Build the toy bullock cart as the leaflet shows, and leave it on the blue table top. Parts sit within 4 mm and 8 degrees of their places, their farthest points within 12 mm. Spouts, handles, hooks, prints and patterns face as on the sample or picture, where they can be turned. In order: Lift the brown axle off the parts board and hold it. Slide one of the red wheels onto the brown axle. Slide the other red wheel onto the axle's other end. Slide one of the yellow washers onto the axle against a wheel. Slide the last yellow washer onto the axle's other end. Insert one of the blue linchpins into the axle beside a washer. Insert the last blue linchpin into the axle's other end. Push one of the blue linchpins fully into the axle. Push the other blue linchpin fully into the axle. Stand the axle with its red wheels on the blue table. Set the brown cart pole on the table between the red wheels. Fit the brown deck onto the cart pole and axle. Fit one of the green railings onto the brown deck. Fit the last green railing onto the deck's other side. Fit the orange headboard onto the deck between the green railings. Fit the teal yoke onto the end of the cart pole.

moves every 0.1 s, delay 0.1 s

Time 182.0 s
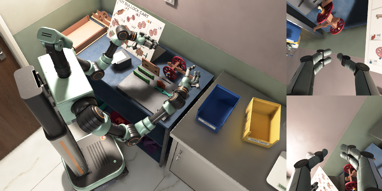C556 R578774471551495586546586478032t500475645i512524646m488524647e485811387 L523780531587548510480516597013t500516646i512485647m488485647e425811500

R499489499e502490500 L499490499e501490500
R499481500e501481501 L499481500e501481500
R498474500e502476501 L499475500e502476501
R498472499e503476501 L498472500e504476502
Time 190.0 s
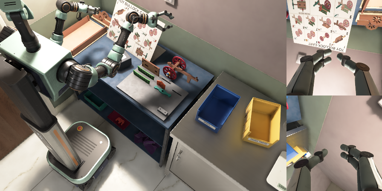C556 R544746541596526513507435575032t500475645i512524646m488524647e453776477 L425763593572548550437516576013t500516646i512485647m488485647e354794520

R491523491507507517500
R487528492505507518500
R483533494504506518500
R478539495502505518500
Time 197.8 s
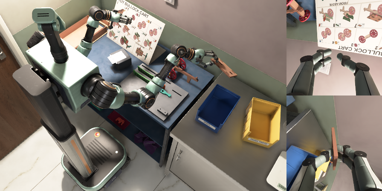C556 R609765476592539502537411527002t500491645i512511646m488510647e507783426 L485763566579548538449516585013t500516646i512485647m488485647e403794505

B508459475
B506471482
B504484490
hold
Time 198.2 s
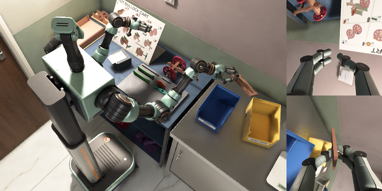C556 R630766448592539495539411524002t500491645i512511646m488510647e524783407 L514763548581549532456515589013t500516646i512485647m488485647e427794495

hold
hold
hold
hold
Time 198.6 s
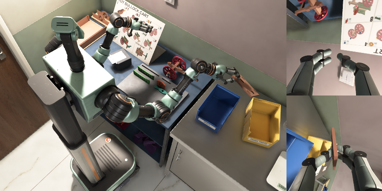C556 R629764450592539494539411524002t500491645i512511646m488510647e524783407 L513763550582548531456516589013t500516646i512485647m488485647e426794495

Rt500519490i500483492
hold
hold
hold
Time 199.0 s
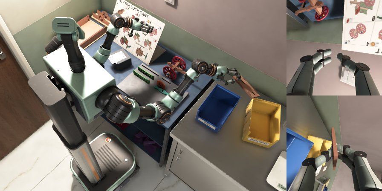C556 R630765448592539494539411524002t500491645i512511646m488510647e524783407 L514763549582548531457516589013t500516646i512485647m488485647e427794495

hold
R499494499502501501500
R500488499504501503500
R500483500507502507500
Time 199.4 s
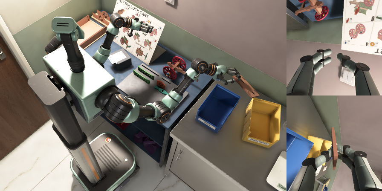C556 R629764449592540494540411523002t500491645i512511646m488510647e525783407 L514763549582548531457516589013t500516646i512485647m488485647e427794495

R500481501511504510500
R500481502513504511500
R500483502513504512500
R500483502514505513500
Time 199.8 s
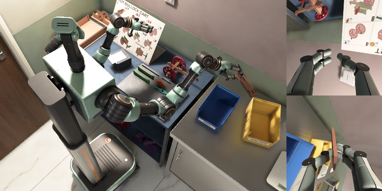C556 R630758449586552497552415508002t500491645i512511646m488510647e531775410 L514763549582548531457516589013t500516646i512485647m488485647e427794495

R499485503514505512500
R498486504514504512500
R498488505514504512500
R497489506514504512500
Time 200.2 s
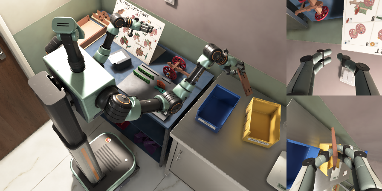C556 R630752451574567504567427487002t500491645i512511646m488510647e539764411 L514763549582548531457516589013t500516646i512485647m488485647e427794495

R496491506513504512500
R495492507514505512500
R494493508514505512500
R493494508514504512500
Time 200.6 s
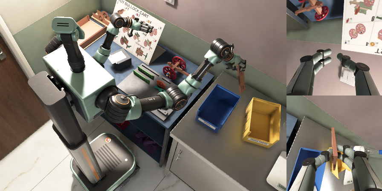C556 R629749455562577514577444468002t500491645i512511646m488510647e543756411 L514763549582548531457516589013t500516646i512485647m488485647e427794495

R491495509514504512500
R490497510514504512500
R490499510514504512500
R489500511514505512500
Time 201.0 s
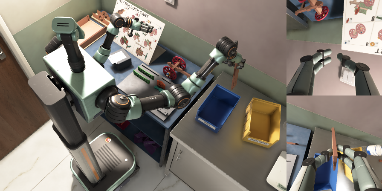C556 R625748459548583527582467454002t500491645i512511646m488510647e546750410 L514763549582548531457516589013t500516646i512485647m488485647e427794495

R487501512513505512500
R486503512513504512500
R485505513514504512500
R484506513514504512500
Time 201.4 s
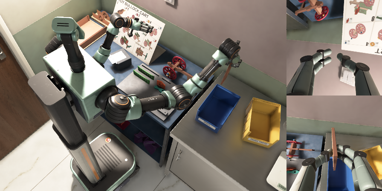C556 R620749465535584542582493444002t500491645i512511646m488510647e547750408 L514763549582548531457516589013t500516646i512485647m488485647e427794495

R482507514514504512500
R481508514514504512500
R480510515514505512500
R480512515514505512500
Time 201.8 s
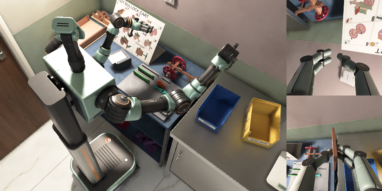C556 R613752472524579557577520440002t500491645i512511646m488510647e546756405 L514763549582548531457516589013t500516646i512485647m488485647e427794495

R479514516514504512500
R478515516514504512500
R476517517514504513500 L499499499
R475519517514504512500 L503502498501503501500
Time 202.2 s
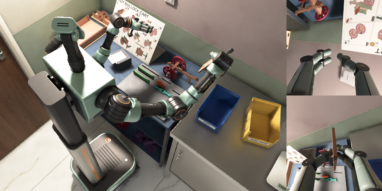C556 R604759479515569571567545442002t500491645i512511646m488510647e543765400 L514763549582548531457516589013t500516646i512485647m488485647e427794495

R475520517514504512500 L509507496501506503500
R474522517514504512500 L520515491501510505500
R473525518515505512500 L530523486502514507500
R473527518515505512500 L537527483503516507500
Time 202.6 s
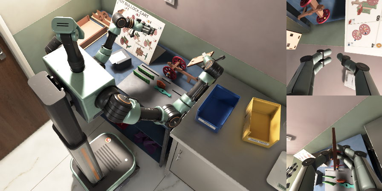C556 R594768487509555583553568449002t500491645i512511646m488510647e536777396 L519767547582551525464513592013t500516646i512485647m488485647e430793494

R472530518514504513500 L539528482503516508500
R472532518514504512500 L540528481503516508500
R473533517514504512500t500519491m500479489 L539527481503516508500
R474536516514504512500 L538527481503516508500
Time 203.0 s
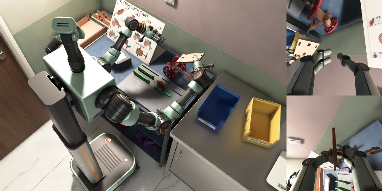C556 R582780496506538592536586463002t500491645i512511646m488510647e523789393 L536779539579560508486506599013t500516646i512485647m488485647e441788489

R475540515514505512500 L537527481503516508500
R476544514514505512500 L535528482503516508500
R479546512513504511500 L533529483503516507500
R485544508512504510500 L527531485502515507500
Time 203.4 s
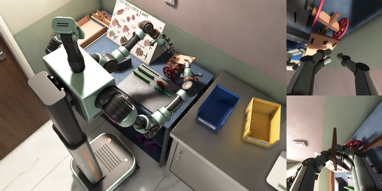C556 R572798503508518598517597480003t500490646i512510646m488509646e508798393 L552792530571570492510501599013t500516646i512485647m488485647e451779490

R490542505511504510500 L521532488502513506500
R493535503508502507500 L513529493501509504500
R496524501504501503500 L504522497501504502500
R498512500502500501500i500485493m500481491 L498512500
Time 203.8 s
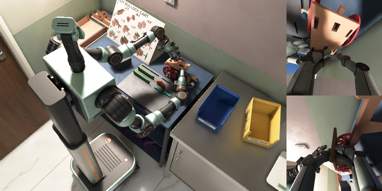C556 R568816506511504599503600495003t500490646i512510645m488509646e501800395 L563806525562576481529500596013t500516646i512485647m488485647e458767494

L497504499
R499498499500500500500
hold
hold
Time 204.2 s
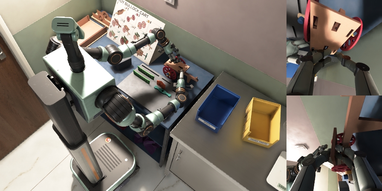C556 R567820506511503599502600497003t500490646i512510645m488509646e502800396 L563809525562577481530500595013t500516646i512485647m488485647e458767495

hold
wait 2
R498497500 L498498500
Rt500521489
hold
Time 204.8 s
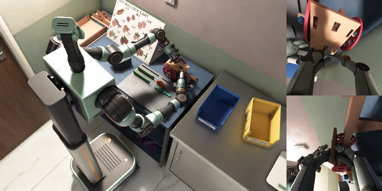C556 R567819506511503599502600497003t500490646i512510645m488509646e502800396 L563809525562577481530500596013t500516646i512485647m488485647e458767495

R499499500
hold
R499499500501500500500
R499500500502501500500
R499500500503501499500
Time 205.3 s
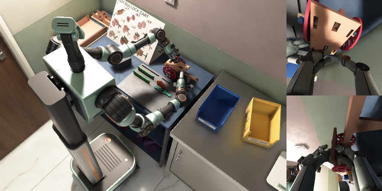C556 R567820506512502599501600497003t500490646i512510645m488509646e502800396 L563809525561577481530500596013t500516646i512485647m488485647e458767495

R498501500503501499500
R498501500504501499500
R498501501504501499500
hold
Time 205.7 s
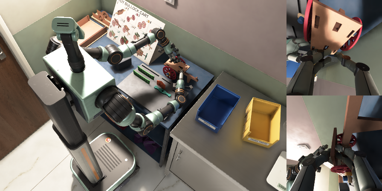C556 R567820506513497599503600502003t500490646i512510645m488509646e502800397 L563809525562577481530500596013t500516646i512485647m488485647e458767495

R498499500501501500500
hold
hold
hold
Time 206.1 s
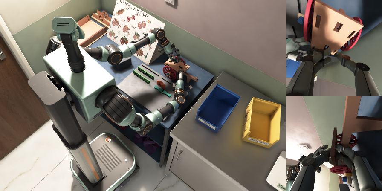C556 R567821506514496599503600504003t500490646i512510645m488509646e501800398 L563809525561577481530500596013t500516646i512485647m488485647e458767495

R499502500
R499504500
R499504500
R499503499
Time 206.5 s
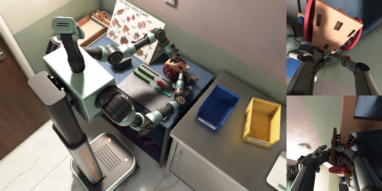C556 R567822507514496599503600504003t500490646i512510646m488509646e502799398 L563809525561577481530500596013t500516646i512485647m488485647e458767495

R499502499
hold
hold
L497502501
L496506502
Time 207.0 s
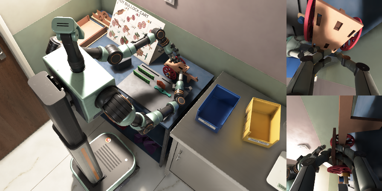C556 R567823506514496599503600504003t500490646i512510646m488509646e502799399 L562809525562577481530500596013t500516646i512485647m488485647e458767495

L496509501
L497508500
L498508499
L499508499
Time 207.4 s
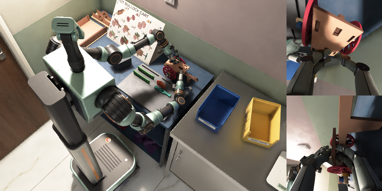C556 R567823506514496599503600504003t500490646i512510646m488509646e502799399 L562813526561577481530500596013t500516646i512485647m488485647e457768495

L499509499
R499500500 L498508500
R499502500 L498508499
R499503500 L498510499
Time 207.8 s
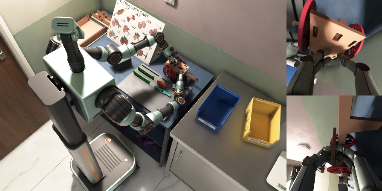C556 R567823506514496599503600504003t500490646i512510646m488509646e502799399 L562817526562576481530500596013t500516646i512485647m488485647e457768496

hold
R499498500 L497504500
hold
hold
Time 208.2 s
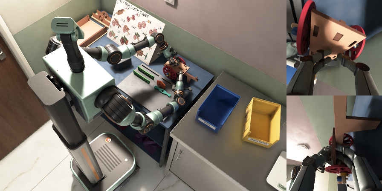C556 R567825506514496599503600504003t500490646i512510646m488509647e503799399 L562818526562576481530500596013t500516646i512486646m488485647e457768496

R500499500 L498506499
R500500500 L497508499
L496510499
L496511499
L496511500
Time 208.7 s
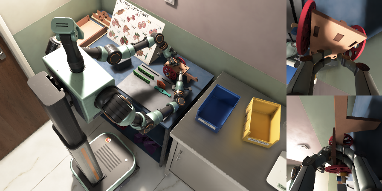C556 R567825506514496599503600504003t500490646i512510646m488509647e503799399 L562818525562576481530500596013t500516646i512486645m488485647e457768496

Li500498502
hold
Li500497503
Rt500516492i500489495m500486494 L496510500
R500499499t500506497i500496498m500495498 L496503500
R500500499t500499500i500501500m500501500 L496495500i500496503
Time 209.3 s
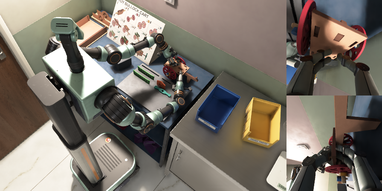C556 R567825506514496599503600504003t500490646i512510646m488510647e503799400 L562818525562576481530500596012t500516646i512487646m488485647e457768496

Rt500498500i500502500m500502500 L497486500i500496503
R498500497t500497500i500503500m500503500 L496476499
R497499492498500500500t500497500i500504500m500504500 L487471501501499499500i500501499
R497498487496500500500t500491499i500508500m500508500 L475473505502498498500i500503498
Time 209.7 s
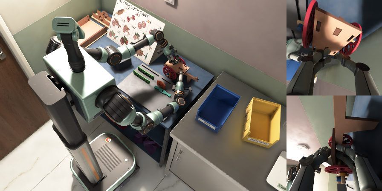C556 R567825506514496599503600504010t500486646i512513646m488512647e503799399 L560812526562577481529500596014t500516646i512483649m488485647e456769495

R496497479493500501500i500506501m500507500 L462479509503498497500
R495495474492500501500t500495500 L454485511503498496500i500501499
R495483477493500501500t500499500 L449489513504497496500
R495468485i500501500 L448491513505496495500
